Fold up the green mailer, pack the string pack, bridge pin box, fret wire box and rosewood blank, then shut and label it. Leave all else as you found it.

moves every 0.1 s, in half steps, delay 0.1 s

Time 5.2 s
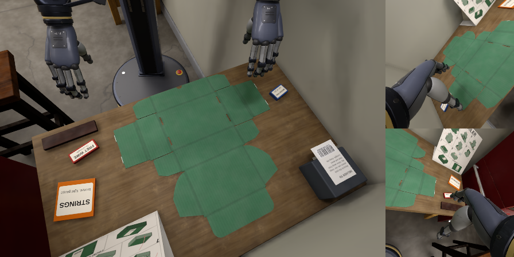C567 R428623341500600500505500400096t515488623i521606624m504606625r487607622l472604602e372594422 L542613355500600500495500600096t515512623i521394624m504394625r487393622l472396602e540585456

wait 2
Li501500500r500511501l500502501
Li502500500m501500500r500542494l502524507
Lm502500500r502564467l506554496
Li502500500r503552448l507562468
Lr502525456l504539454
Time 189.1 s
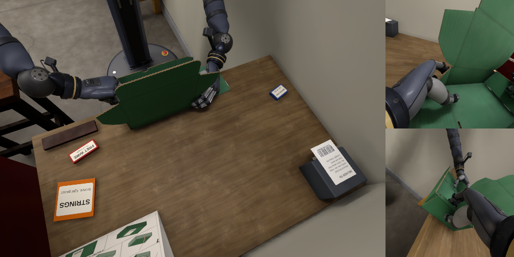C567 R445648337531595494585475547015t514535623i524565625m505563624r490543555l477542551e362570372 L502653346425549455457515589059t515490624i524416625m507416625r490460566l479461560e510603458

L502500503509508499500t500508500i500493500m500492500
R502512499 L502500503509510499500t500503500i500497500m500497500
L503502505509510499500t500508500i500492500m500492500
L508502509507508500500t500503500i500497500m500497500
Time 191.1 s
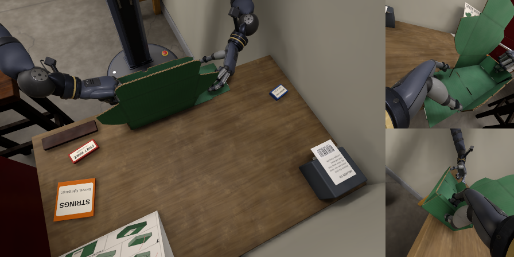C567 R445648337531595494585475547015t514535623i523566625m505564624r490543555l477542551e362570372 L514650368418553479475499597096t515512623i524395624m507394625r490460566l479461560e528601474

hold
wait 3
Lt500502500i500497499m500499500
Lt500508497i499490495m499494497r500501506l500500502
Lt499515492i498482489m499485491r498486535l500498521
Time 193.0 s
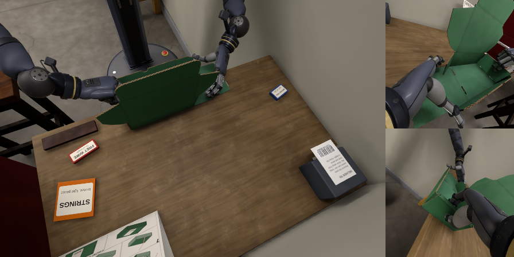C567 R445648337531595494585475547015t514535623i523566625m505564624r490543555l477542551e362570372 L507653367418553478474499596096t515536607i521370607m504369608r488369604l469375584e525603474

L484504477500502500500
L483504473t501500500
L485504471
L487504475499500498500
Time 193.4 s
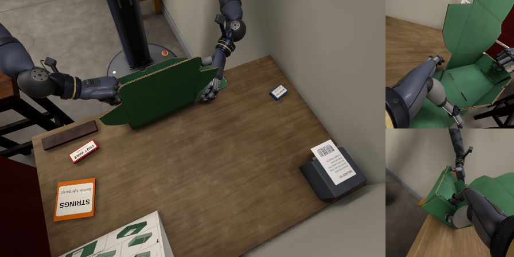C567 R445648337531595494585476547014t513535623i523565625m505564624r490543555l477542551e362570372 L504653363418553479475499597096t514536606i521370607m504369608r488369604l469375584e523603469

Rt507532485m500482492 L491504480t501500500
L492504481500500500500
R500510500 L493504483
L491504487500500500500
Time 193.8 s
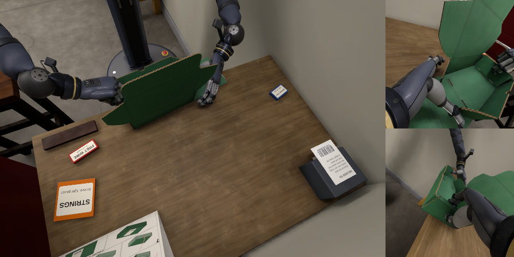C567 R445648337531595494585475547014t512535623i523564625m506564624r490543555l477542551e362570372 L502653359418553480476499597096t515536606i521370607m504369608r488369604l469375584e521602464

L488502489
L486502490
L487502495500500500500
L489502498
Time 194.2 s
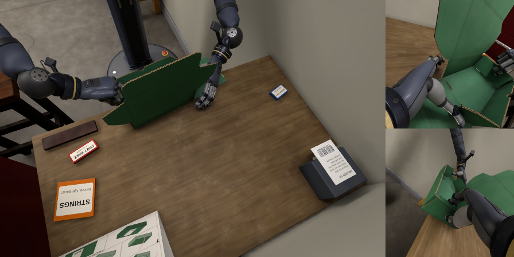C567 R445648337531595494584475548014t512535623i524564625m506564624r490543555l477542551e362570372 L500654356418553481476499597096t515536606i521370607m504369608r488369604l469375584e519601461

L493502500
Rt508532484m500483491 L495500503499496498500
L495500506
L495500506500496500500
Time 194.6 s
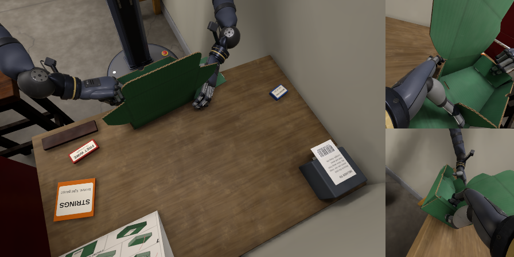C567 R445648337531595494584475548014t513535623i524564625m507564624r490543555l477542551e362570372 L498654357418554480476499597096t515536606i521370607m504369608r488369604l469375584e519602463

Rm498484492 L495502503500494500500
L494502502498494501500
L493500500498494501500
L493500497500492500500
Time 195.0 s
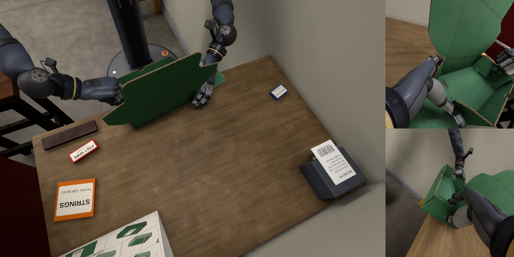C567 R445648337531595494585475547014t513535623i524564625m508564624r490543555l477542551e362570372 L497654358419553476472500596096t515536606i521370607m504369608r488369604l469375584e519604466

L493500497500492500500
Rt508532484i497482493 L493502497501492502500
L496502498501494502500
L499500498500496500500
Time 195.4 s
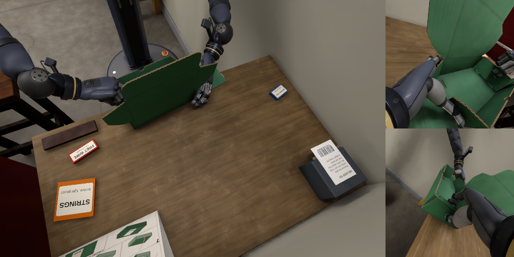C567 R445648337531595494585475547014t513535623i524564625m508564624r490543555l477542551e362570372 L496654357420553472467500594096t515536606i521370607m504369608r488369604l469375584e518605469

L499500498
hold
Rt509532484i497483494 Lt500499500
hold
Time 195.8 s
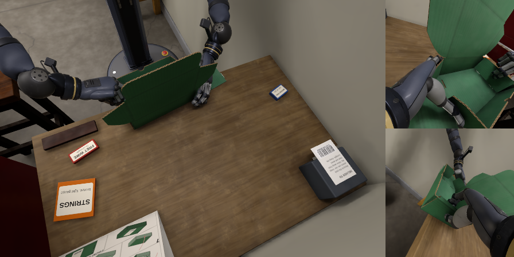C567 R445648337531595494585475547014t513535623i524564625m508564624r490543555l477542551e362570372 L496654357420553471465500594096t515536606i521370607m504369608r488369604l469375584e518606469

hold
hold
Lt500500501
hold
Rt510533484m497483492
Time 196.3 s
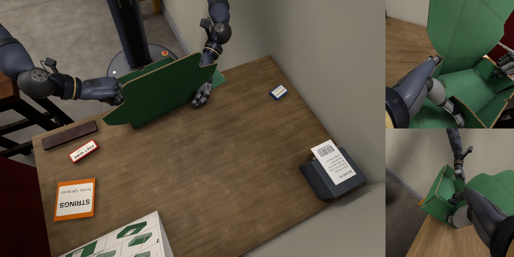C567 R445648337531595494584475547014t514535623i523564625m508564624r490543555l477542551e362570372 L496654357420553471465500594096t515536606i521370607m504369608r488369604l469375584e518606469

hold
hold
L499500506504498495500e517494510
L500498510504496492500e528492520
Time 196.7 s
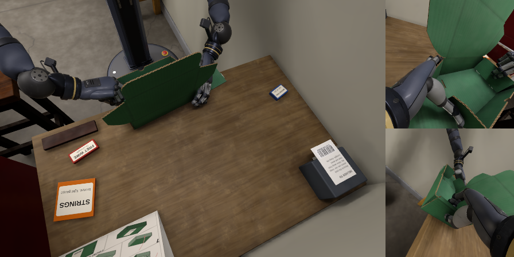C567 R445648337531595494584475548014t514535623i523564625m506564624r490543555l477542551e362570372 L496654357420553471465500594096t515536607i521370607m504369608r488369604l469375584e518606469

L501496512504494492500t501500500e526494521
L498498511504494495500e520496518
L497498509502496496500t501500499
L497498507502496496500
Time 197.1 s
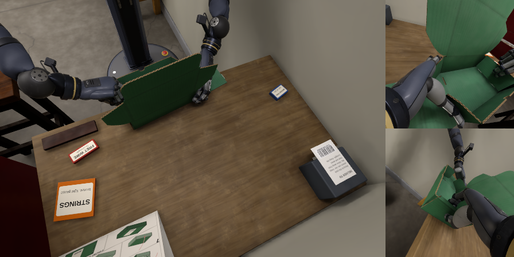C567 R445648337531595494584476548014t514535623i523564625m506564624r490543555l477542551e362570372 L496653360424558469462499592096t515536607i521370607m504369608r488369604l469375584e524604473

L498500504502496499500
L496502505500496500500t501500500
L495502503500496500500
L494502502501496502500i500501501
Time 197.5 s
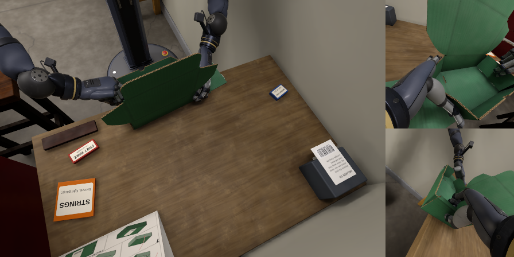C567 R445648337531595494584475548014t514535623i523564625m506564624r490543555l477542551e362570372 L495653361426559468459499591096t515537605i521369606m504369608r488369604l469375584e525604476

L496502501t501499501
Li500502501
hold
hold
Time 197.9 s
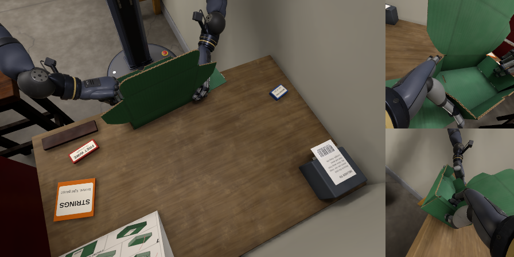C567 R445648337531595494584476548014t514535623i523564625m506564624r490543555l477542551e362570372 L495653362426559467458498591096t515537606i521369606m504369608r488369604l469375584e525604476

hold
L497500499500498500500
L494500499500496500500
L494500499502494499500
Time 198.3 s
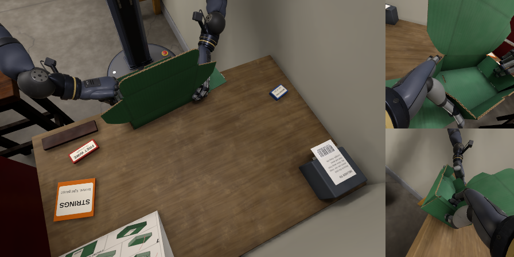C567 R445648337531595494584476548014t514535623i523564625m506564624r490543555l477542551e362570372 L494653362426559466457498590096t515536606i521370606m504369608r488369604l469375584e525604477

Rt511533484m499482492 L494500499502494499500i501502502
L494500499500496500500t501499501
L496502498500496500500
L493502497500496500500
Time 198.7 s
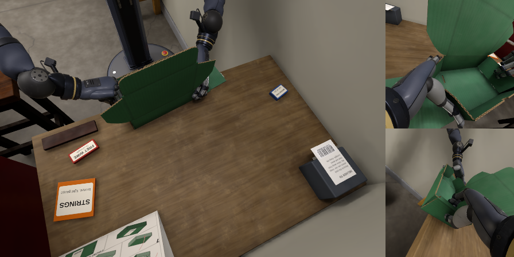C567 R445648337531595494584476548014t514535623i523564625m506564624r490543555l477542551e362570372 L494653362428559464454498589096t515536606i521370607m504369608r488369604l469375584e524605478

L493502497500496500500t501500501
L492502498500496500500
L492502498500496500500
hold
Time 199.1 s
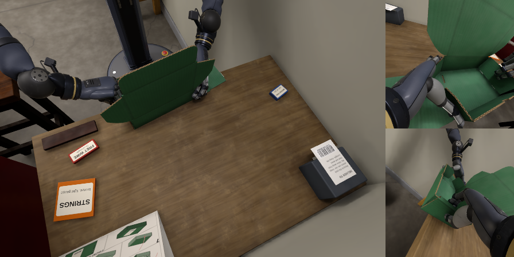C567 R445648337531595494584476548014t514535623i523564625m505564624r490543555l477542551e362570372 L493653362429559462451498587096t514536607i521370607m504369608r488369604l469375584e523606479

L494502495t503500500i500501501
L494502495
hold
hold
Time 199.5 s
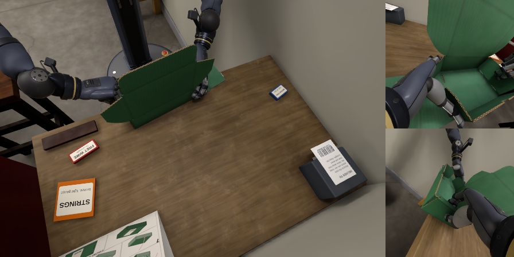C567 R445648337531595494584476548014t513535623i523564625m505564624r490543555l477542551e362570372 L493653362429559461451498587096t514536606i521370607m504369608r488369604l469375584e522607479

R501510502t509526489i498487496m500486494 Lt504500500
Rt503509497i499496499m500495498 Li500502500
R503508501t500499500i500501500m500501500
R503506501t500499500i500502500
Rt501500500m500501500 Li500500501
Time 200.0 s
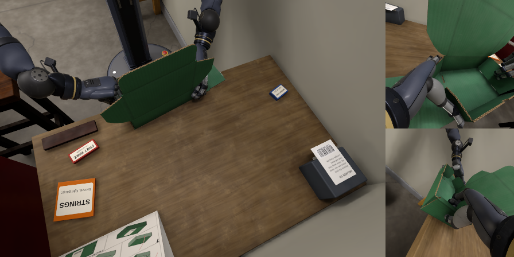C567 R445648337531595494584476548017t512533623i522565625m506565624r490543555l477542551e362570372 L493653362429559461451498587096t515537606i521371607m504369608r488369604l469375584e522607479

R504504502 Li500500501
Ri500499500 Lt503499500
R504500502t503502500i501500500m501500501r500497510l501497508
Rt504507499i501498500m500498500r500497509l502497507 Lt501499501r500503503l501502503
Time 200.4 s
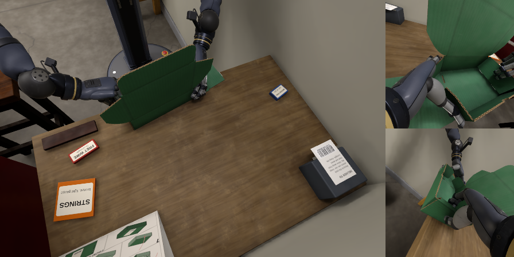C567 R445649337531595494585476547022t512530624i522567625m506567624r490543555l477542551e362570372 L492653362429559461451498587096t515537606i521371607m504369608r488369604l469375584e522607479

Rt504513497i500496499m500496499r500499504l501499503 Lm500501501r500500501l501500500
Ri500495499r500500497l501501498 Lt500497504m500503503r500502502l501501502
R504500502t502512497r500500497 Lt500495504i500502502m500502501r500504504l501503504
Rt502509498i500498499r500500497l500501498
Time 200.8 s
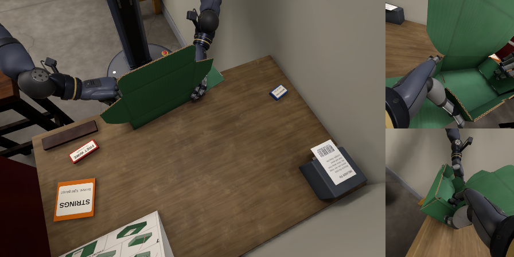C567 R445649336531595494585476547019t513531624i523565625m506565624r490541562l479540556e362570372 L492653362429559461451498587096t515536606i521371607m504370609r488370606l470376585e522607479

R505500504t502506499i500499500m500499500r500501497l500500498 Lt501495504i500503502m500501500r500504503l501503503
Rt502505499i500501500m500501500 Lt501495504
Rt502504499i500502500r500501499l500500499
Rt501503499i500502500m500501500 Lt501495504i500503502r500501501l500500501
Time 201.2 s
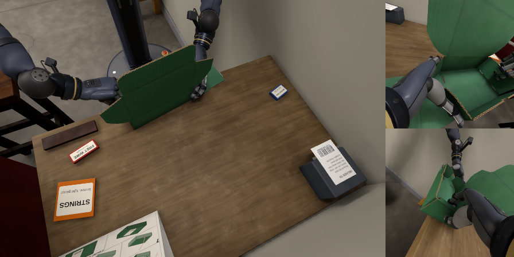C567 R445649337530595494585476547020t513530624i523565625m506565624r490541558l478541553e362570372 L492653362429559461451498587096t514535607i521372608m504372610r488375610l471380589e522607479

Rr500500502l501500501 Lt502494504m500501501
Rt502507499i500498500m500498500 Lt502493505i500504503r500501501
Rt502512497i500496499m500496499r500501500l501500500 Lt502492505i500504503m500502501r500501501l500501501
Rt502514496i499495499r500501498l500501498 Lt501492505i500505503m500502501
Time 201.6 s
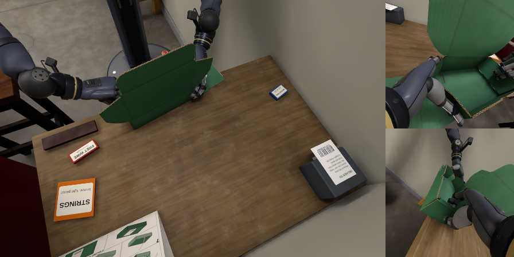C567 R445648337531595494585476547023t513529624i523567625m506567625r490541559l479541554e362570372 L493653362429559461451498587096t514533609i521373609m504373610r488376611l471381591e522607479

Rt502512497 Lt501491506i500505503m500502501r500501501
Rt502510498i500498500r500501498 Lt502491506i500505503m500502501
Rt502508498i501500500m500499499r500501498l500500499 Lt502491506i500505503
Rt502507498i500501500 Lt502490506i500505503m500502501r500501500l501500500
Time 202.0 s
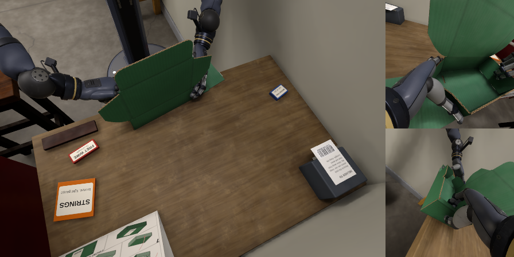C567 R445649336530595493585476547019t513531624i523564624m506565624r490542557l478542552e362570372 L493652362429559462451498587096t513530611i521376611m504375612r488377612l471382592e522607479

Rt502506499m500501500 Lt502489506i500506503
Rt502505499i500501500r500499501l500500501 Lt502488507i499506504m500502502r500501501
Rt502507498r500499502 Lt502487507i499507504m500502502
Rt503510498i500499500m500498500r500500501
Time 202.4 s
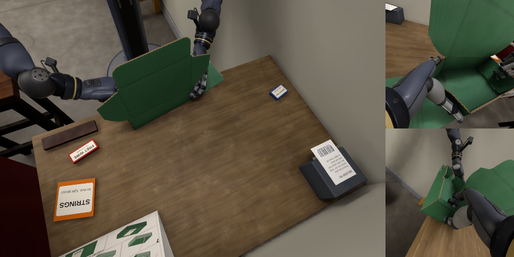C567 R445648337530595493585476547022t512529624i523566625m506566624r490543556l478542551e362570372 L493652362429559462451498587096t513529612i521376611m504376612r488378612l472383592e523606479

Ri500498500l501500500 Lt503486507i499508504m500503501r500502501l500501501
Rt503513497i499497500m500497500r499501499 Lm500503501l500502502
Rt503512497l500500499 Lm500503502r499502501
Rt503510498i500499500m500499500r500500499 Lt503494503i500504502r499502501
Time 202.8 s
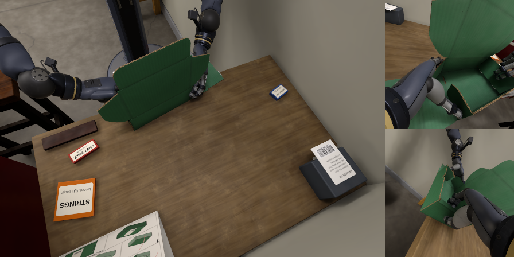C567 R445648336530595493585476547021t512529624i523565625m506565624r490543557l478542552e362570372 L493652362429559462451498587096t512523616i521380614m504379614r488380613l472383593e523606479

Rt503506499i500501500 Lt503499501i501500501m500500501l500502501
Rt503504499m500500499l501500501 Lt503503499i501498500m500499500r500495497l499496496
Rt503503499i500502500r500499502l501499502 Lt503512494i500494498m500497499
Rt503502500m500501500r500499503l501499503 Lt501512494m500497499
